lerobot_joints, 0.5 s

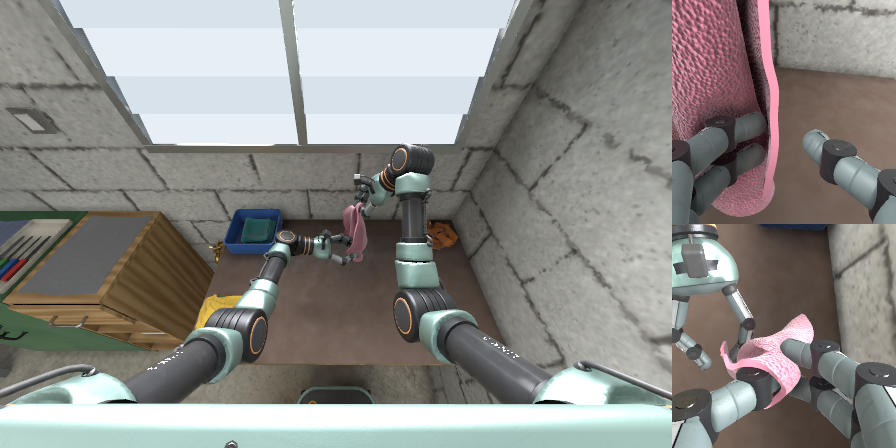R joints 35 -12 91 13 -107 11, 615 -72 362, 27 40 -88, 96 -6 27, 0, tips 0 -3 141, 12 5 144, -12 4 143. L joints 28 -8 46 68 -74 -12, 564 -59 194, 10 -95 -31, -99 -10 0, 24, tips 0 21 146, 12 -20 146, -12 -20 146. Torso joints 941. Base. Head 0 50. Camera 132 0 858, 64 0 -77, 0 -100 0
{"right_j1.pos": 34.8, "right_j2.pos": -11.9, "right_j3.pos": 90.6, "right_j4.pos": 12.8, "right_j5.pos": -106.7, "right_j6.pos": 11.0, "right_grip.pos": 0, "right_thumb_x.pos": 0.0, "right_thumb_y.pos": -3.4, "right_thumb_z.pos": 141.2, "right_index_x.pos": 11.5, "right_index_y.pos": 5.5, "right_index_z.pos": 144.3, "right_middle_x.pos": -11.5, "right_middle_y.pos": 4.3, "right_middle_z.pos": 143.3, "left_j1.pos": 27.6, "left_j2.pos": -7.7, "left_j3.pos": 46.4, "left_j4.pos": 68.0, "left_j5.pos": -74.5, "left_j6.pos": -12.1, "left_grip.pos": 19, "left_thumb_x.pos": 0.0, "left_thumb_y.pos": 21.0, "left_thumb_z.pos": 145.5, "left_index_x.pos": 11.5, "left_index_y.pos": -19.7, "left_index_z.pos": 146.2, "left_middle_x.pos": -11.5, "left_middle_y.pos": -19.8, "left_middle_z.pos": 146.4, "t1.pos": 941.3, "forward.pos": 0.0, "left.pos": 0.0, "turn_left.pos": 0.0, "pan.pos": 0.0, "tilt.pos": 50.1}

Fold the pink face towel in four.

{"right_j1.pos": 34.8, "right_j2.pos": -11.9, "right_j3.pos": 90.7, "right_j4.pos": 12.8, "right_j5.pos": -106.7, "right_j6.pos": 11.1, "right_grip.pos": 0, "right_thumb_x.pos": 0.0, "right_thumb_y.pos": 16.7, "right_thumb_z.pos": 127.5, "right_index_x.pos": 11.5, "right_index_y.pos": -12.9, "right_index_z.pos": 134.3, "right_middle_x.pos": -11.5, "right_middle_y.pos": -11.5, "right_middle_z.pos": 134.9, "left_j1.pos": 28.3, "left_j2.pos": -7.7, "left_j3.pos": 45.2, "left_j4.pos": 68.2, "left_j5.pos": -74.3, "left_j6.pos": -12.5, "left_grip.pos": 10, "left_thumb_x.pos": 0.0, "left_thumb_y.pos": 13.7, "left_thumb_z.pos": 143.7, "left_index_x.pos": 11.5, "left_index_y.pos": -14.7, "left_index_z.pos": 145.0, "left_middle_x.pos": -11.5, "left_middle_y.pos": -14.8, "left_middle_z.pos": 145.1, "t1.pos": 941.3, "forward.pos": 0.1, "left.pos": 0.0, "turn_left.pos": 0.0, "pan.pos": 0.0, "tilt.pos": 50.0}
